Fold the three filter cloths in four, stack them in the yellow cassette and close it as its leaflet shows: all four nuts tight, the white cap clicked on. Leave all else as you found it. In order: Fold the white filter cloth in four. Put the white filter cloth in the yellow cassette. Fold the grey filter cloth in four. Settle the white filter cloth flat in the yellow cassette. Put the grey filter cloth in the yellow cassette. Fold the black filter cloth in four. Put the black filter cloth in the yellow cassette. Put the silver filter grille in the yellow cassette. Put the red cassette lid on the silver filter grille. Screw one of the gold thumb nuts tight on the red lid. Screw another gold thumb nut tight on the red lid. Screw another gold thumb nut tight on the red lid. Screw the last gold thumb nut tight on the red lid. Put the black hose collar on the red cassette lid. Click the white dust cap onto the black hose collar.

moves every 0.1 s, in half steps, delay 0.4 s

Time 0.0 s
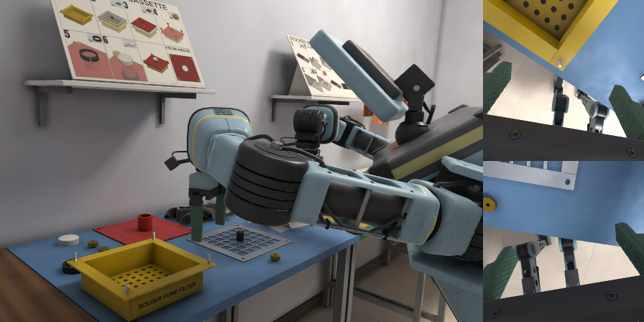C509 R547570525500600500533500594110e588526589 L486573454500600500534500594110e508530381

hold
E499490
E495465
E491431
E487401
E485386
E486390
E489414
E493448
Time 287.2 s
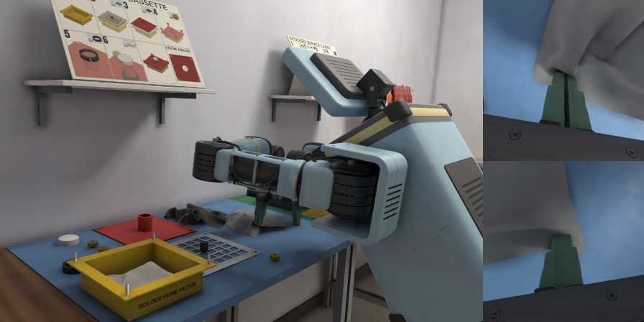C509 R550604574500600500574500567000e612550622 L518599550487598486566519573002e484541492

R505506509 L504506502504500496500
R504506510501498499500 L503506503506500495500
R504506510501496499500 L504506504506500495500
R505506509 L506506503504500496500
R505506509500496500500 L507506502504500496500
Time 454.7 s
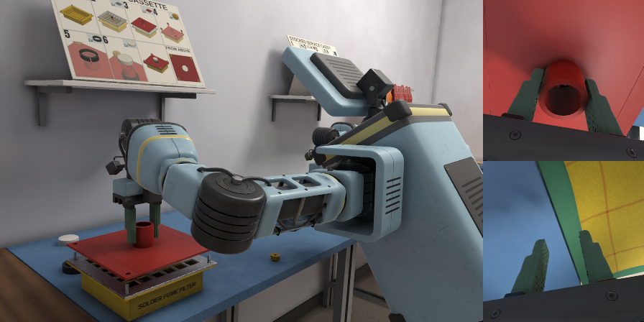C509 R573585587500600500573500568035e639537626 L451577451501600500569499572044e496544392

hold
L500500500
L500502500
L500502500
L500502500500502503500
L500504500
L500504500
hold
L500500500
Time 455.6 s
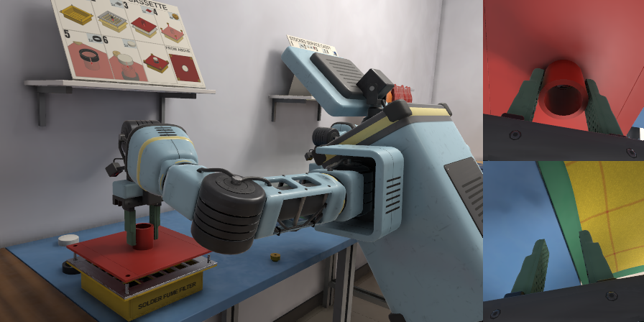C509 R573585587500600500573500568035e639537626 L451578451500600500570500572044e496544391

L500500500
hold
hold
hold
L500498500
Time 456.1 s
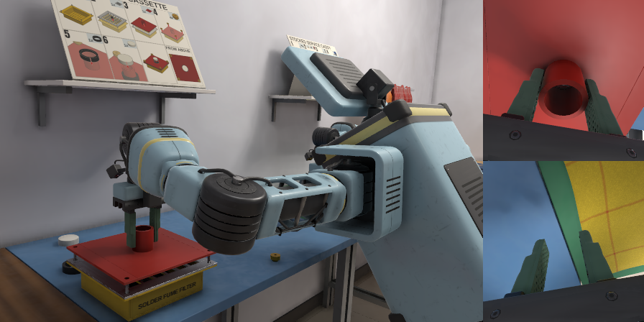C509 R573585587500600500573500568035e639537626 L450579451500600500570500571044e497544391

L500500500
hold
L501502499
L501502499
L500504500
L500504500
L500504500
L500504500
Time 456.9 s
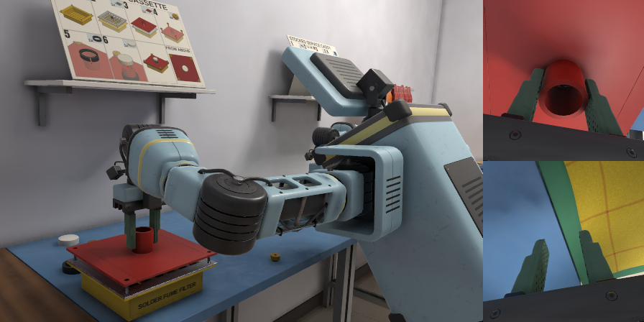C509 R573585587500600500573500568035e639537626 L451580451500600500570500571044e497544391

L500506500
L500506500
L500504500
L500504500
L501504499
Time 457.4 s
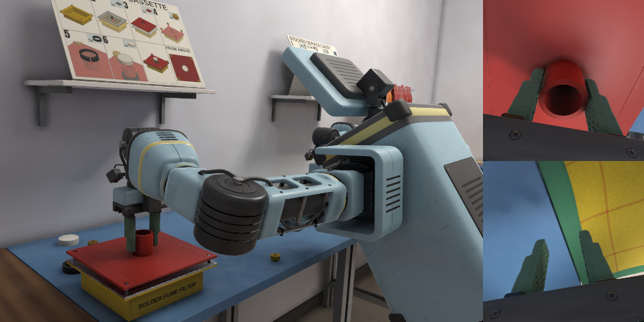C509 R573585587500600500573500568035e639537626 L450582451500600500570500571044e497544391

L501504499
L500504500
L501504501
L501504501
L500504500
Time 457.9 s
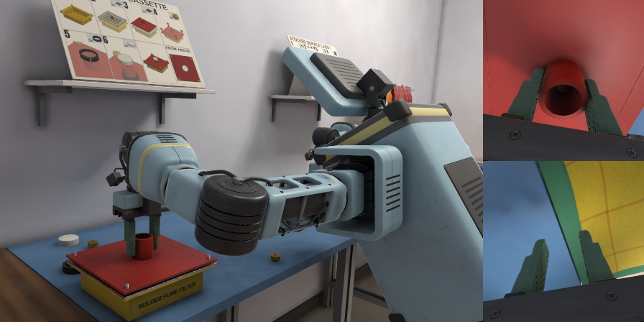C509 R573585587500600500573500568035e639537626 L450584451500600500570500572044e497544390

L500504500
L500498500500500500500
hold
hold
hold
hold
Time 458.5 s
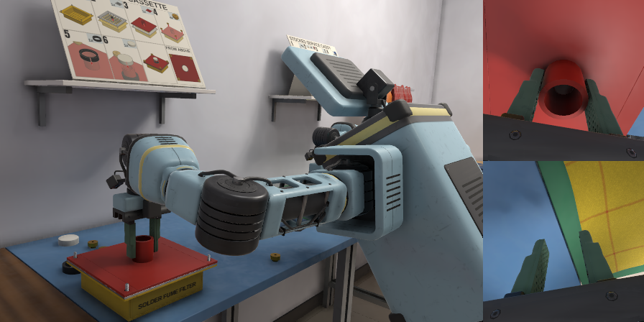C509 R573585587500600500573500568035e639537626 L451585451500600500570500572044e497544390

hold
hold
L500500500500498500500
hold
hold
hold
hold
L500502500500500500518
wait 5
L500490500
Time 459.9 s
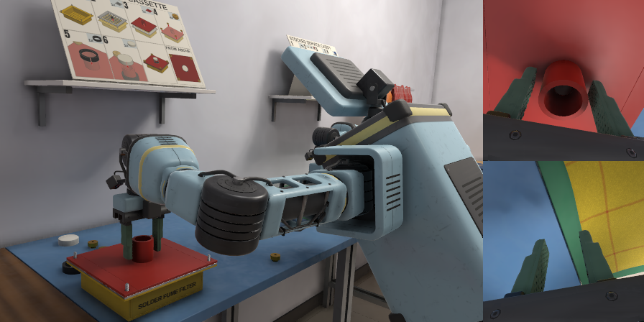C509 R573585587500600500573500568035e639537626 L451585451500600500570500572062e497544390

L500478500
L500466500
L499460501
L495458512
L490464525500500500496
L482480543500498500500
L476494557500496500494
